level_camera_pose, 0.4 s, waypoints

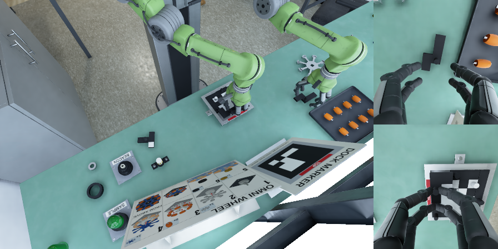R 161 730 424, -2 100 1, -52 -1 86, 7, tips 18 -11 146, 18 12 146, -18 6 143, -18 -5 143. L 482 737 478, 0 100 0, 62 0 -78, 57, tips 18 37 147, 18 -37 147, -18 -36 146, -18 37 146. Base. Camera 1589, -4 90 43, 100 5 0
R540683356498600501448499586007t500500500i500500500m500500500r500500500 L621684369500600500562500422057t500500500i500500500m500500500r500500500 B500500500

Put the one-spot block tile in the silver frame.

R540686356499600500449499586000t500515493i500477488m500486493r500514493 L621684369500600500562500422058
